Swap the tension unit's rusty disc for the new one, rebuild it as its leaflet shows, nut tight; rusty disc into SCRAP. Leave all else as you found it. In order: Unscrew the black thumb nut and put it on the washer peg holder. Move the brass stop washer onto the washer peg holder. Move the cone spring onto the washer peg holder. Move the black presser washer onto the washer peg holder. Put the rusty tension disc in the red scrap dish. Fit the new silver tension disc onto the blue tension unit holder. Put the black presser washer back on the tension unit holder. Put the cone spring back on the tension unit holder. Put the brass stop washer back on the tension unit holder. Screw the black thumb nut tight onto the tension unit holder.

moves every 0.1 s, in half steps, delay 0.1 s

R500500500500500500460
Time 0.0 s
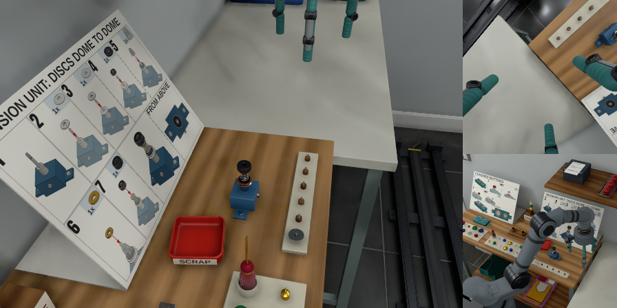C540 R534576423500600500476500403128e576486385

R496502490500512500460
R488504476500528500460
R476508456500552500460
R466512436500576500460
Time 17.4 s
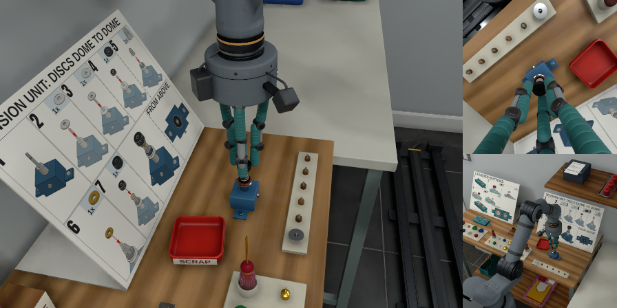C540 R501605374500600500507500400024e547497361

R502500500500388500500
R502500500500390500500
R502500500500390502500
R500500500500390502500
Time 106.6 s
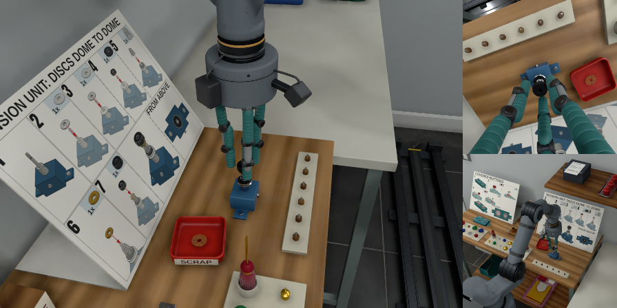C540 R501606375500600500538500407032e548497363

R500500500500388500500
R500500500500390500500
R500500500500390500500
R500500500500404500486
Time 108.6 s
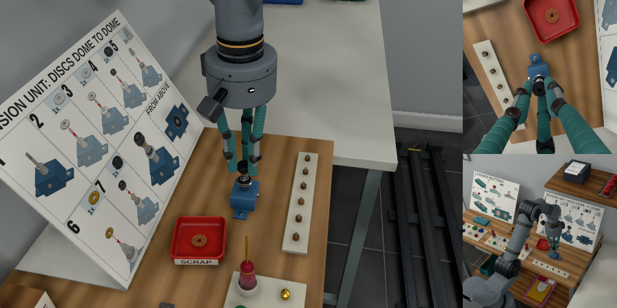C540 R501606375500600500401500487023e546497359

R500500500500612500500
R500500500500612500500
R500500500500612500500
R500500500500614502500
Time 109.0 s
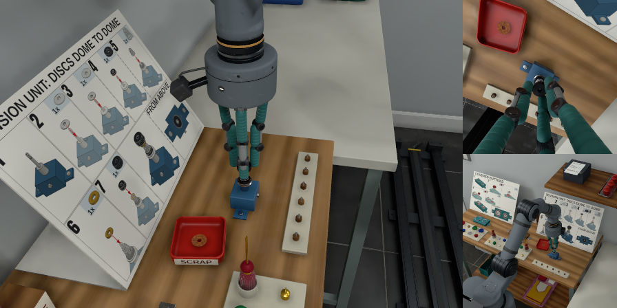C540 R502606374500600500430500571024e545497356

R500500500500616500500e500500498
R500500500500614500500
R500500500500614500500
R500500500500606500500
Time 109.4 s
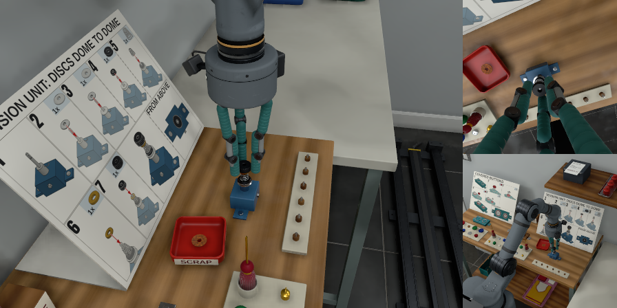C540 R502606374500600500507500600025e545497355

R500500502500566500500
R500500500500526500500
hold
hold
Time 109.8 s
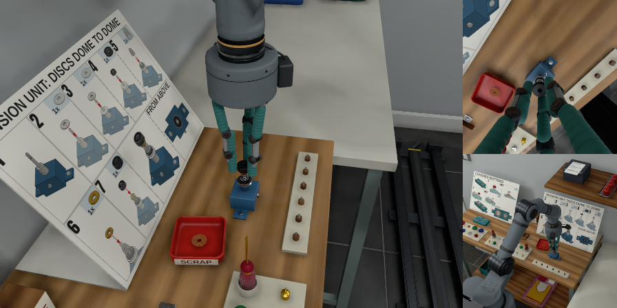C540 R502606374500600500534500594024e545497355

R500500500500502500510
hold
hold
hold
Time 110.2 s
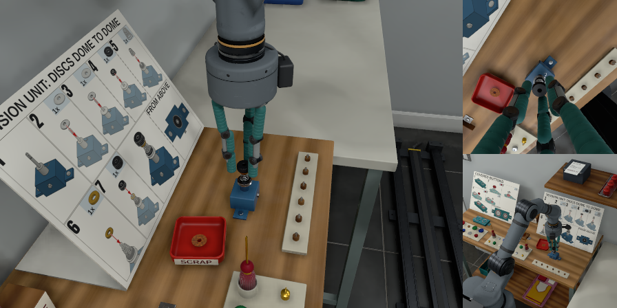C540 R502606375500600500535500594031e545497355

R500498500500500500516
R500484500
R502468500500500500540
R516454496500500500540
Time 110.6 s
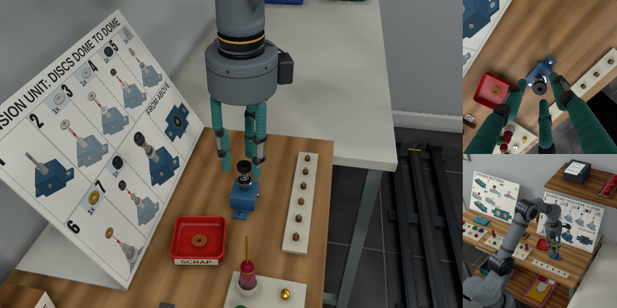C540 R502603375500600500535500594053e546496354

R534448492500500500540
R554454488500500500540
R570464484500500498540
R580476482500500498540
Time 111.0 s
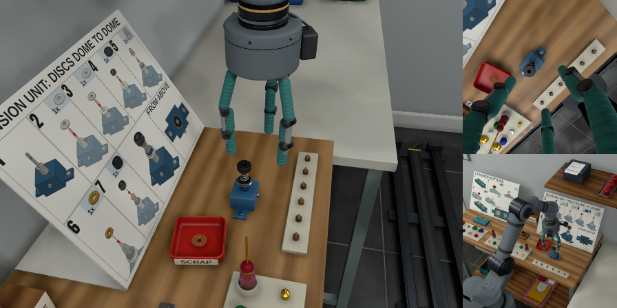C540 R510594372499600500535500594084e554489351

R580486482500500498540
R552494486
hold
hold
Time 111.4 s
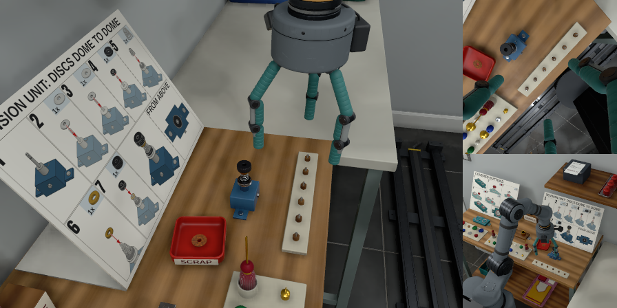C540 R523591369499600501535500594124e566482346

hold
hold
R502500500
hold
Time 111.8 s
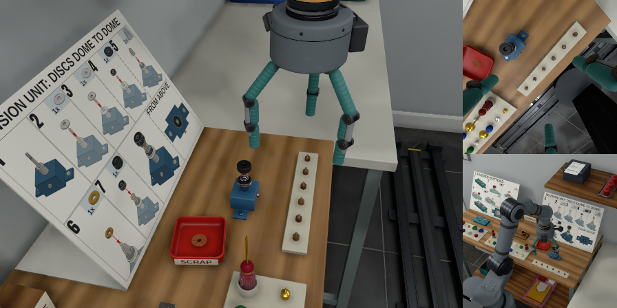C540 R523591369500600500535500594128e565482346

hold
hold
hold
hold
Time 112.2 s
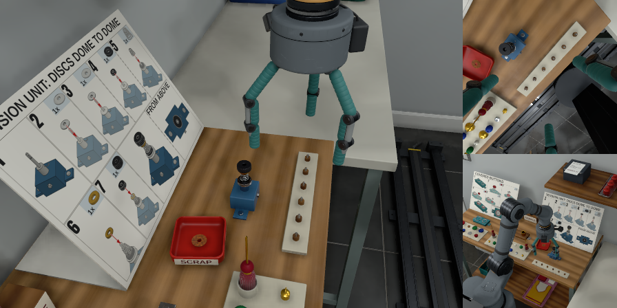C540 R523591369500600500535500594128e565482346

hold
hold
hold
hold
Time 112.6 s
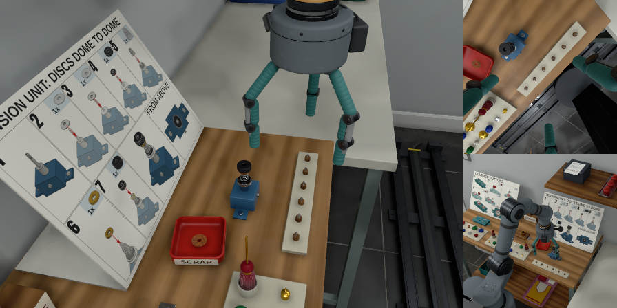C540 R523591369500600500535500594128e565482346

done
